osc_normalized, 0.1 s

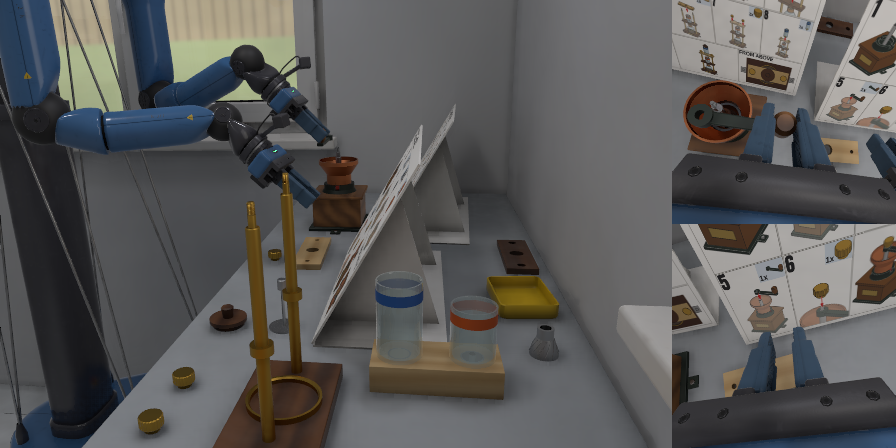R 533 -106 137, 75 -6 -66, -8 -100 0, 22. L 524 85 236, 71 0 -71, -1 -100 0, 23. Base. Camera 764 -1145 397, -16 94 -28, 99 16 -3

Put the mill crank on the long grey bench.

[0.000, 0.000, 0.000, 0.000, 0.000, 0.000, 0.54, -0.112, -0.051, -0.059, 0.000, 0.001, -0.023, 0.99, 0.000, 0.000, 0.000]
